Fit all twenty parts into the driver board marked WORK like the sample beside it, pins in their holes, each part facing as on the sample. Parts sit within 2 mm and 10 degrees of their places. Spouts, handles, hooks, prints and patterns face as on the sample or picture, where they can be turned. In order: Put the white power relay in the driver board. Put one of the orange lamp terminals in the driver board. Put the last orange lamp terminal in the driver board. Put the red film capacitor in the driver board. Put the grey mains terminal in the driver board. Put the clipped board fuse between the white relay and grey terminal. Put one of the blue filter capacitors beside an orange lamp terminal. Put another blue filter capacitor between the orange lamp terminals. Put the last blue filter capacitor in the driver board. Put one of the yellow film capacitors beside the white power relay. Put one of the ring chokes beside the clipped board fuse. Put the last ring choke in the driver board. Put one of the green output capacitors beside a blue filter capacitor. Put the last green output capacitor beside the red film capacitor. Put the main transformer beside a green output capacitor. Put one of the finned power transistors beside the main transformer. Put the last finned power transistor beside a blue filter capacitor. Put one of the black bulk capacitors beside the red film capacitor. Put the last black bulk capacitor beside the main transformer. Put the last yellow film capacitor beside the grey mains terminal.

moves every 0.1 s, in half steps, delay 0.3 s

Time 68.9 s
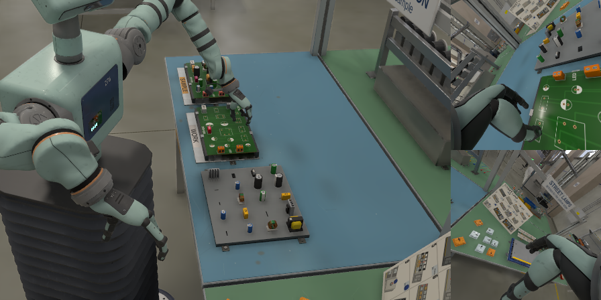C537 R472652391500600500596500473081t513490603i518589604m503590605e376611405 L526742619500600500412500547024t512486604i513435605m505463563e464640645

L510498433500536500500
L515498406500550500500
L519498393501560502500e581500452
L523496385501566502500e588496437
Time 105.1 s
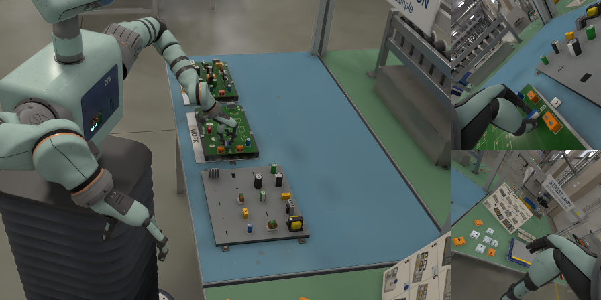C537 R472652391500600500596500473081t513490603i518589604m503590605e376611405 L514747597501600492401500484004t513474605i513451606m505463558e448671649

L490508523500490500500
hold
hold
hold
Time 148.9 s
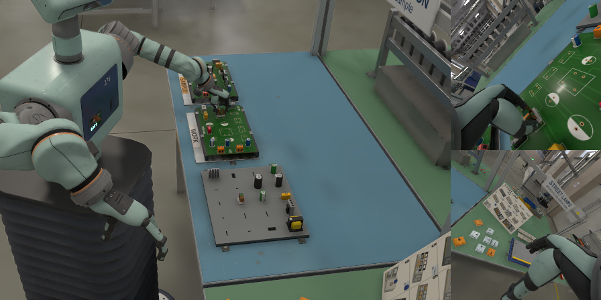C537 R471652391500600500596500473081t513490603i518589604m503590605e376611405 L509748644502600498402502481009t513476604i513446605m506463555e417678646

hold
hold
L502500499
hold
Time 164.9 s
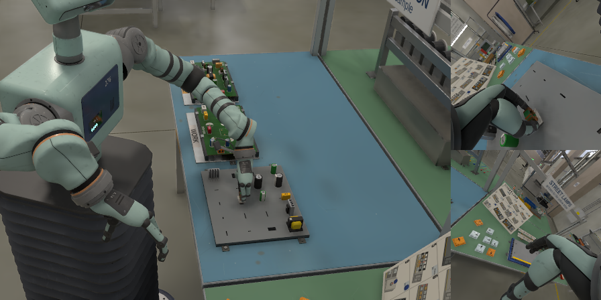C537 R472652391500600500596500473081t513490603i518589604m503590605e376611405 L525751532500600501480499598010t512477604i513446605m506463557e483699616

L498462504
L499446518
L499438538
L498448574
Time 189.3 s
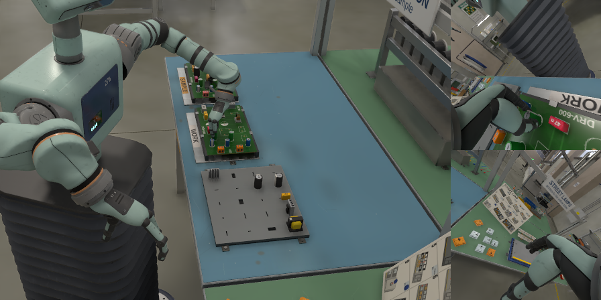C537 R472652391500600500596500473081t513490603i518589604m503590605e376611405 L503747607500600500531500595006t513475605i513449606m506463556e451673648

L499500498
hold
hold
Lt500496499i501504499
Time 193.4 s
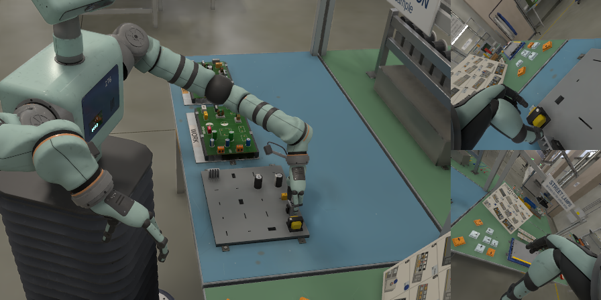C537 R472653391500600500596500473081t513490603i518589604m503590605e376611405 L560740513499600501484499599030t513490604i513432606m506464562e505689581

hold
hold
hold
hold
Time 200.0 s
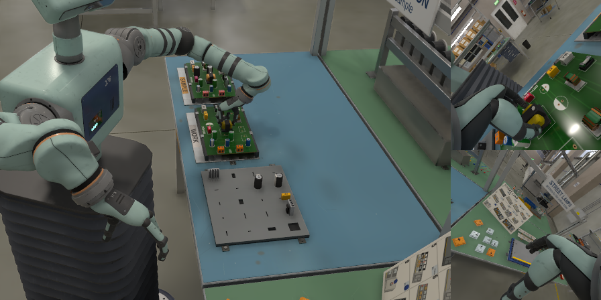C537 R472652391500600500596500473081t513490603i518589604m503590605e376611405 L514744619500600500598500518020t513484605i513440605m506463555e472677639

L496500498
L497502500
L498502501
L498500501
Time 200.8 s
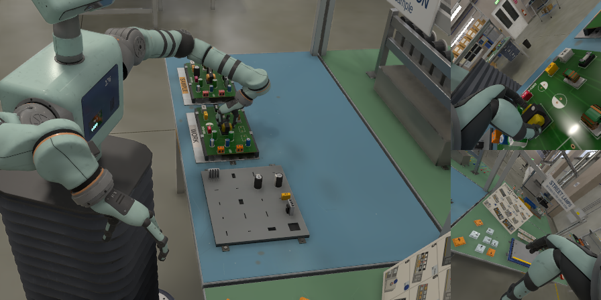C537 R472652391500600500596500473081t513490603i518589604m503590605e376611405 L513747618500600500598500518020t513484605i513440605m506464555e472679638

L498498501t501496499i500503499
Lt500499500i500501500
Lt500501500i500499500
Lt500502500i500499500
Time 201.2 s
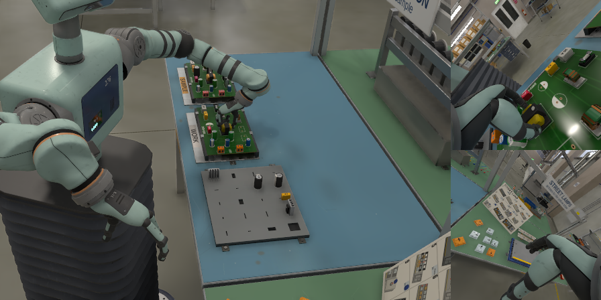C537 R472652391500600500596500473081t513490603i518589604m503590605e376611405 L513747618500600500598500518020t513484605i513440605m506463555e472679638

Lt500503500i500498500
Lt500503500i500497500
Lt500504500i500494500m500500503
Lt500502500i500495500m500500505
Lm500500505
Lm500500504
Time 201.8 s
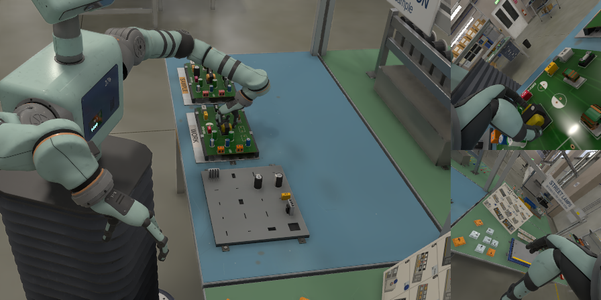C537 R472652391500600500596500473081t513490603i518589604m503590605e376611405 L513747618500600500598500518024t513487605i513437606m506464555e472679638

L499492498
L499482498
L498470501m500500501
L498458501
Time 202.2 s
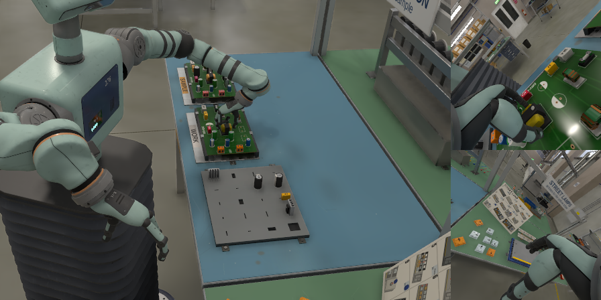C537 R472652391500600500596500473081t513490603i518589604m503590605e376611405 L513747618500600500598500518029t513489605i513432606m506464560e472679638

L507458482500496500500
L521472452500490500500
L535486426500478500500
L546492408500460500500e538530464
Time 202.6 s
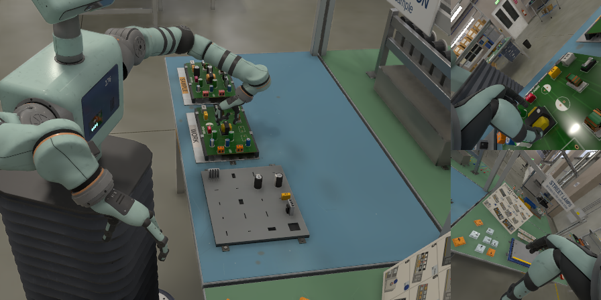C537 R472652391500600500596500473081t513490603i518589604m503590605e376611405 L513743618500600500598500518029t513489605i513432605m506464562e472675639

L550496397500448500500
L551496394500442500500
L551496394499440498500
L549498396499440498500
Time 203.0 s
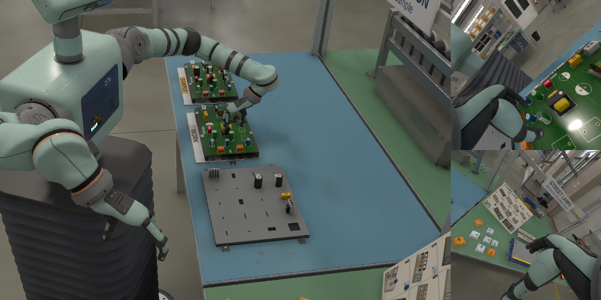C537 R472652391500600500596500473081t513490603i518589604m503590605e376611405 L521738603500600501594500535029t513489605i513432606m506464562e479677634

L551498394499442498500
L551498394499442498500
L551498394499440498500
L551498394498440497500
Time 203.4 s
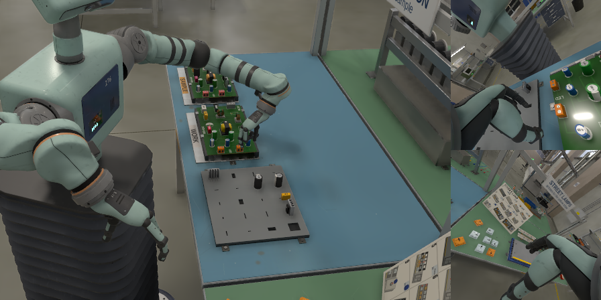C537 R472652391500600500596500473081t513490603i518589604m503590605e376611405 L532738580499600501569500572029t513489605i513432605m506464562e487683625

L551498394498440497500
L551498394499440498500
L550500397500442497500
L547504402500448497500
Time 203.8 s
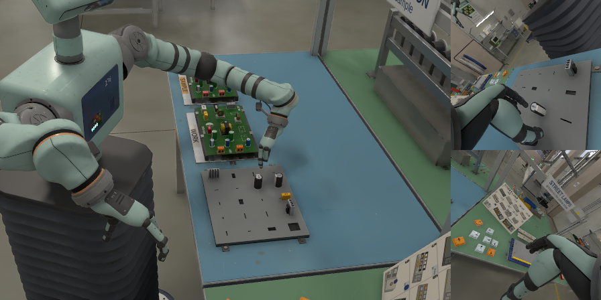C537 R472652391500600500596500473081t513490603i518589604m503590605e376611405 L543738560499600501537500593029t513489605i513432606m506464562e493688615

L542508416498460497500
L532516436498476497500
L520520457500490497500
L510520480500496497500
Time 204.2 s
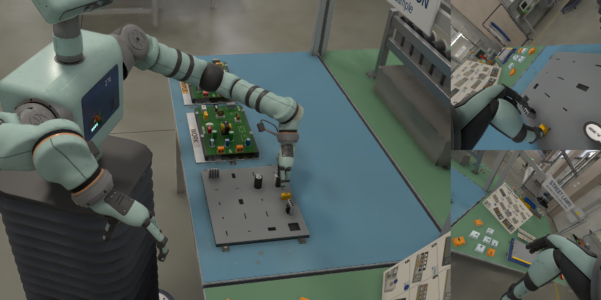C537 R472652391500600500596500473081t513490603i518589604m503590605e376611405 L555738534498600501490499599029t513489605i513432606m506464562e499691601

L502514493
L500506500
hold
hold
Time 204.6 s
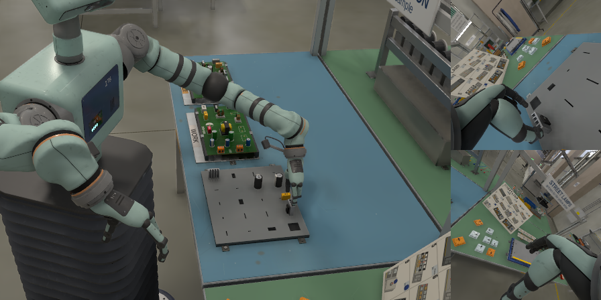C537 R472653391500600500596500473081t513490603i518589604m503590605e376611405 L560742523499600500479499598029t513489605i513432606m506464562e501692591

hold
hold
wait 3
L500508503500506500500
L501518502500510500500
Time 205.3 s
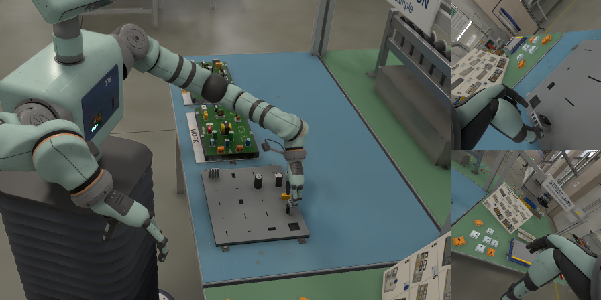C537 R472653391500600500596500473081t513490603i518589604m503590605e376611405 L561744523500600500479500598029t513489605i513432606m506464562e501693591

L500522500
L498524501
L498518501
L498512501t500497500i500503500
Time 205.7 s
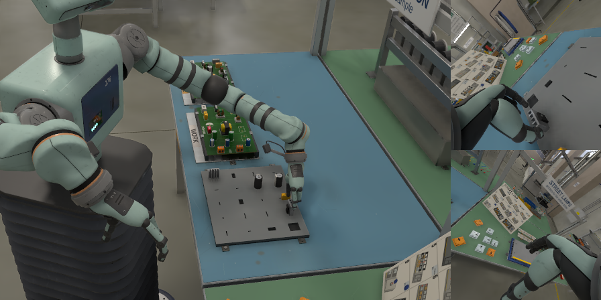C537 R472652391500600500596500473081t513490603i518589604m503590605e376611405 L561746523500600500482500598029t513489605i513432606m506464562e501693589

Lt500495500i500505500
L498500504i500505500
Lt500495500i500505500
Lt500496500i500506500
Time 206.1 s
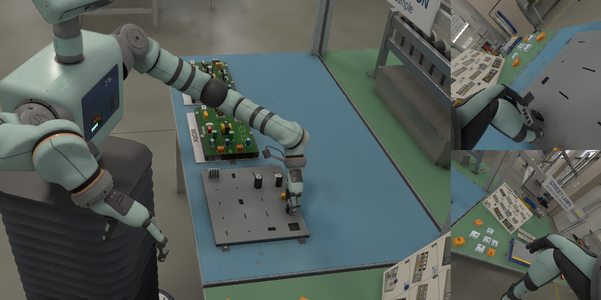C537 R472653391500600500596500473081t513490603i518589604m503590605e376611405 L561751523500600500483500599028t513489605i513433606m506464562e501695587

L498496501t500496500i500506500
Lt499500500i500501500
Lt500496499i501504499
L498494501t500493498i501506498m500500497
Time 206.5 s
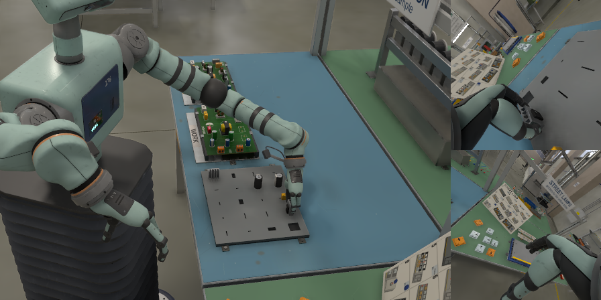C537 R472653391500600500596500473081t513490603i518589604m503590605e376611405 L561751523500600500483500599020t513484605i513439606m506464562e501695587

L498480501t500492499i500508499
L498462504i500507499
L494440512m500500497
L489426528t501493499
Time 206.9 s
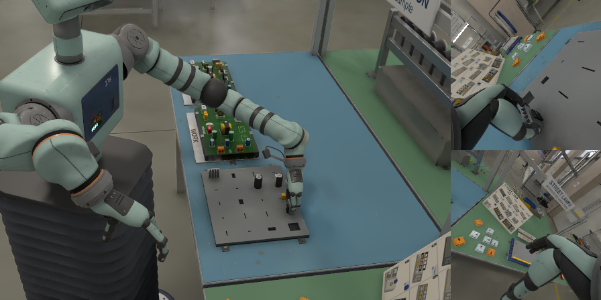C537 R472653391500600500596500473081t513490603i518589604m503590605e376611405 L561751523500600500483500599019t513483604i513440605m506464562e501695587

L479436566m500500497
L467456600
L460476620
L458490627m500499499
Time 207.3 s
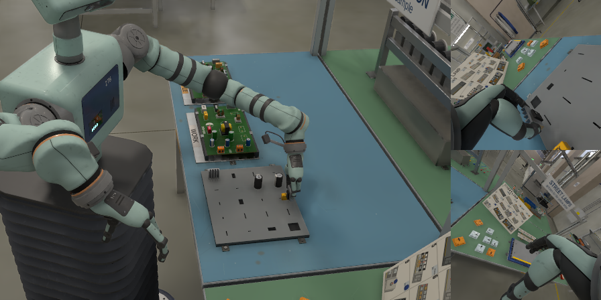C537 R472653391500600500596500473081t513490603i518589604m503590605e376611405 L560738527500600500483500599018t513483605i512440606m506464557e501691594

L459498626
L458500624
L458498624
L458498624
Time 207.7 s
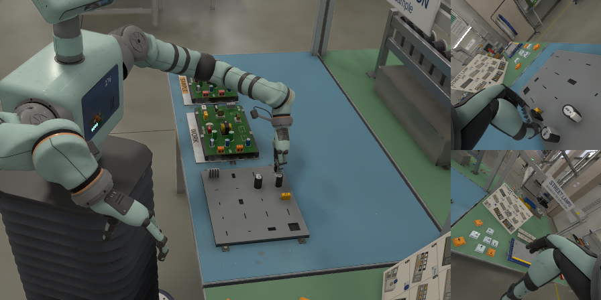C537 R472652391500600500596500473081t513490603i518589604m503590605e376611405 L551733553500600500483500598018t513483605i512440606m506463556e492688616

L458498624
L459498626
L458498627
L458498624
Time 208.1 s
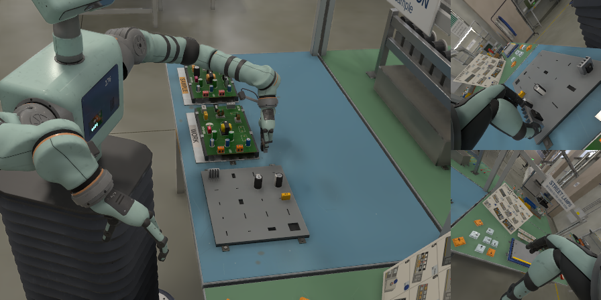C537 R472652391500600500596500473081t513490603i518589604m503590605e376611405 L542734580500600500483500599019t513483605i512440606m506463555e478683633

L460504620
L463512613
L470526590
L478536561
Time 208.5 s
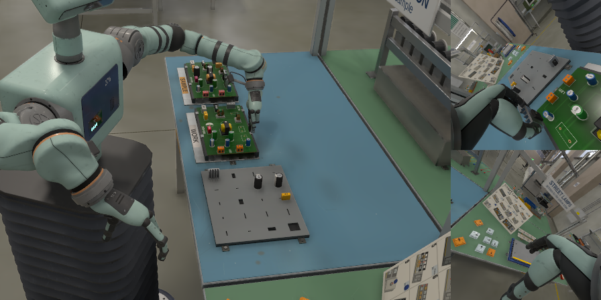C537 R472652391500600500596500473081t513490603i518589604m503590605e376611405 L534734607500600500483500599019t513483605i512440606m506463555e464676643

L488534531
L496526511
L498512501
hold
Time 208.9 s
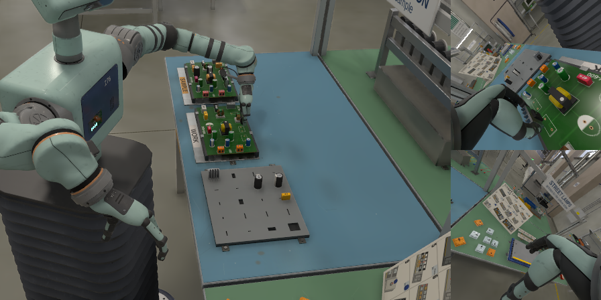C537 R472652391500600500596500473081t513490603i518589604m503590605e376611405 L528739623500600500483500599019t513483605i512440606m506463555e458676645

hold
hold
hold
hold
hold
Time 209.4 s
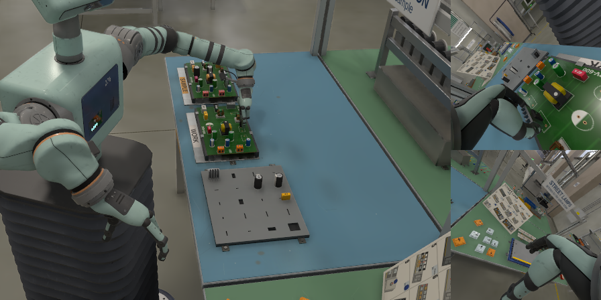C537 R472652391500600500596500473081t513490603i518589604m503590605e376611405 L528743624500600500483500599019t513483605i512440606m506463555e458678644

L499496498
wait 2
L498502501498502501500
L498506501497504502500t499493499
L500506500
L499502498
L499500498
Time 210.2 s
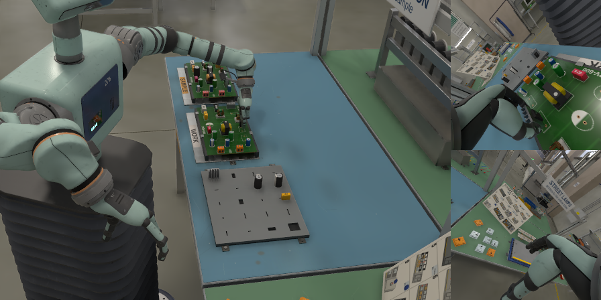C537 R472652391500600500596500473081t513490603i518589604m503590605e376611405 L528744624499600500484500599019t513483605i512440606m506463555e459679644

L499500498
L499502498
L498502501
L498504501
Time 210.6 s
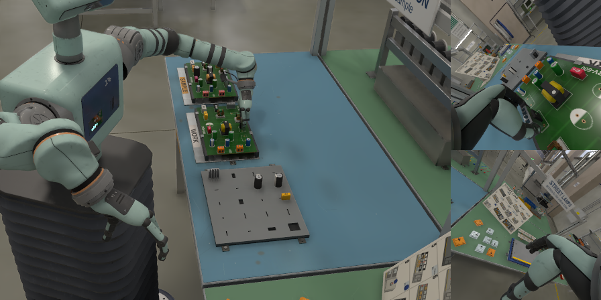C537 R472652391500600500596500473081t513490603i518589604m503590605e376611405 L528745624498600499485501599019t512483605i512440606m506463555e459680643

L498504501
hold
Lt502494499
hold
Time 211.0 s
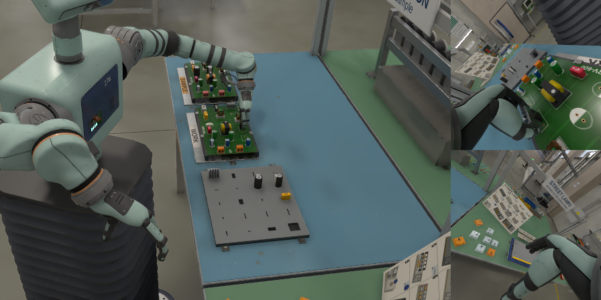C537 R472652391500600500596500473081t513490603i518589604m503590605e376611405 L528746624499600499485501599019t512482605i512440606m506463555e460681643

hold
L498496501
L500492500
L499492498493498498500
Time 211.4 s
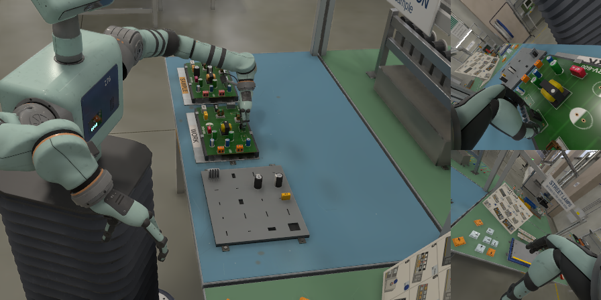C537 R472653391500600500596500473081t513490603i518589604m503590605e376611405 L528746624499600499485501599018t512482605i512440606m506463555e460681643

L497496500489496496500
L497498500492496496500
L499500498
L499502498
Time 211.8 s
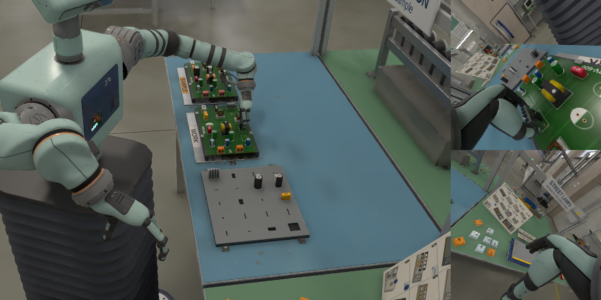C537 R472652391500600500596500473081t513490603i518589604m503590605e376611405 L528746624499600498484502599019t513482605i512440606m506463555e459681643

L500502497
L500502497
L497502500
L497502500
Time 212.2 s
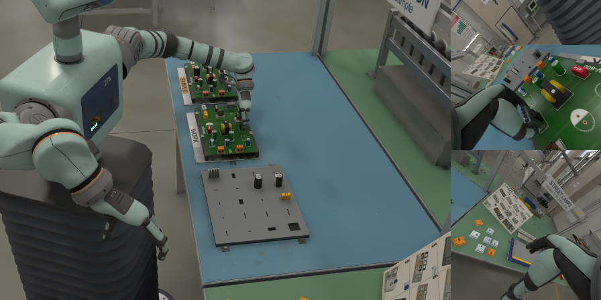C537 R472652392500600500596500473081t513490603i518589604m503590605e376611405 L528746624501600493482507598019t513483605i512441606m506463555e458682643

L497502500
hold
hold
Lt501494499i501504499
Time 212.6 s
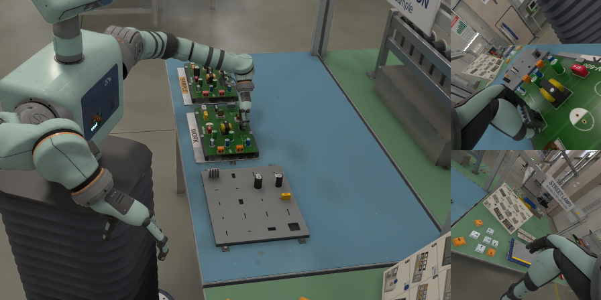C537 R472652391500600500596500473081t513490603i518589604m503590605e376611405 L528747624501600493482507598019t513484605i513441605m506463555e459683642

Lt500498500i500501500
Lt500501500i500499500
Lt500501500i500499500
Lt500502500i500498500
Lt500502500i500498500
Lt500506500i500493500m500500501
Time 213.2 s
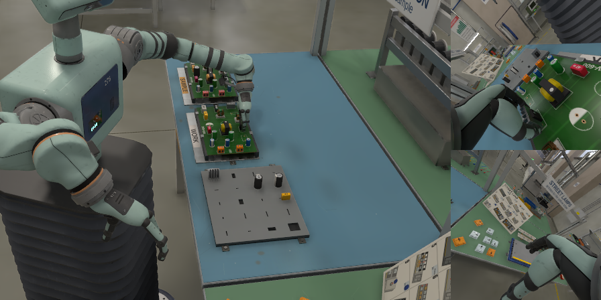C537 R472652391500600500596500473081t513490603i518589604m503590605e376611405 L528748624501600493482507598020t513484605i512440606m506463555e459683642

Lt500505500m500501504
Lt500502500m500500505
Lm500500505
L500496500
